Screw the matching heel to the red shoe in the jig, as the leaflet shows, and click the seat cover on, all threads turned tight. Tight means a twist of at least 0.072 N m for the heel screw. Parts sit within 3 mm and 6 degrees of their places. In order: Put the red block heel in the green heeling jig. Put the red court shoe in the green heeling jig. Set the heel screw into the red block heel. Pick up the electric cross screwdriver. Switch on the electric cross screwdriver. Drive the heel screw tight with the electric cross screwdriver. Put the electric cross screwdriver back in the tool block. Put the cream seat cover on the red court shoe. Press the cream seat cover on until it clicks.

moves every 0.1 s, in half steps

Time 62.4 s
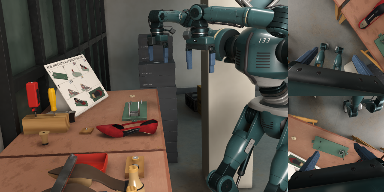C514 R514560671501600500557499418110e559511731 L550556574500600500443500582110e609512528

hold
B501499502
B502496508
B504491517
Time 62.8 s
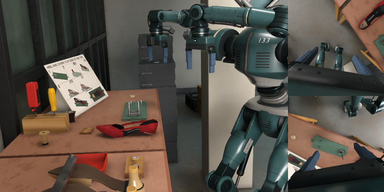C514 R513560669501600500558500419110e557511730 L550556573500600500441500581110e610512529

B506486526
B509482533
B511479540
B513475547
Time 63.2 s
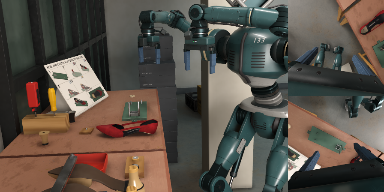C514 R501560660501600500567500425110e541511726 L549556568500600500433500574110e613512530

B514472554
B516469559
B518467563
B519466566
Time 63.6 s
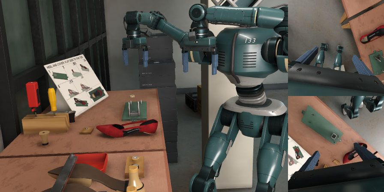C514 R486560644501600500577500437110e512510714 L548556561500600499422500563110e617512534

B519465569
B519464571
B520463571
B520464570
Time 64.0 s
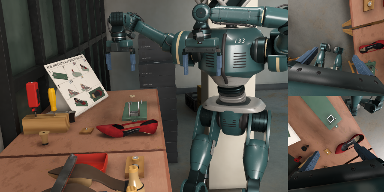C514 R469560616501600500590500457110e481510693 L549556550500600499410500543110e622512539

B519465569
B518466566
B517467563
B516470558
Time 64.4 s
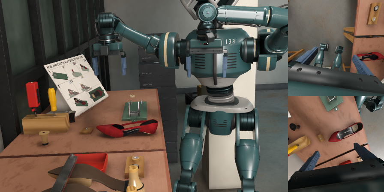C514 R461560593501600501596499473110e457510667 L551556542500600500403500526110e626512545

B515473553
B513476546
B510479540
B508483532
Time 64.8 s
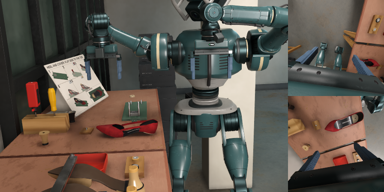C514 R458560571501600501599499489110e443510646 L554557535500600500401500511110e627512549

B506487524
B504492516
B502496508
hold
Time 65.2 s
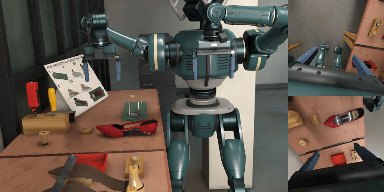C514 R457560566501600501600499493110e438510638 L556557533500600500400500507110e628512551

hold
hold
hold
R494506508500500500465
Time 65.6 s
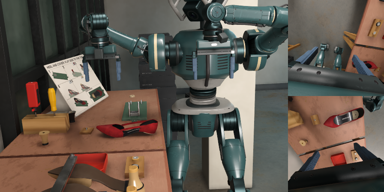C514 R457560566501600501600499493110e438511638 L556556533500600500400500507110e628512551

R485516519500498500500
R471528535
R460542550500496500500e503520561
R448554567500494500500e525492581
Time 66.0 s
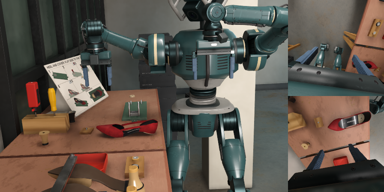C514 R452566573501600500600499495079e437516647 L555557533500600500400500507110e628512551

R437560581502492501500e540476591
R432558592502492501500e546482589
R430554596502494501500
R430548598502494501500
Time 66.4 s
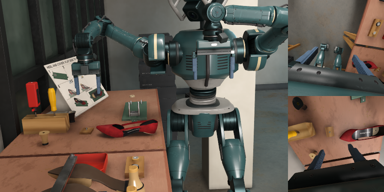C514 R436580594501600500600499501075e447512665 L556557533500600500400500507110e628512551

R429544600502492501500
R426538601501492503500
R424532600502492501500
R420528595502492501500
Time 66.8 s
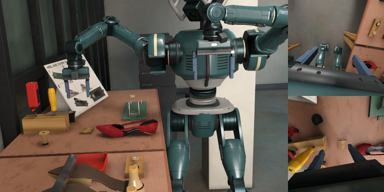C514 R420588616501600500600499507075e456513678 L556556533500600500400500507110e628512551

R417526592502492501500
R420524580502492501500
R426520563502494501500
R442514542500494500500
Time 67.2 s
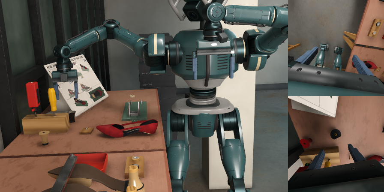C514 R405592631501600500599499511075e457518681 L556556533500600500400500507110e628512551

R457508527
R463506519501496503500
R460508517
R438514516500496500500
